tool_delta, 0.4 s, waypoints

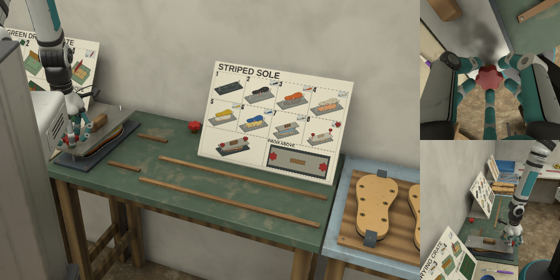R -401 668 1105, 0 100 0, -24 0 -97, 52, tips 0 -34 147, 32 -11 147, 20 27 147, -20 27 147, -32 -11 147. Base. Camera 767, 1 52 85, 100 -1 0

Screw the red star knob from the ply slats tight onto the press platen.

R500500500500500495494t500504500i497501500m497496500r503496500l505502500
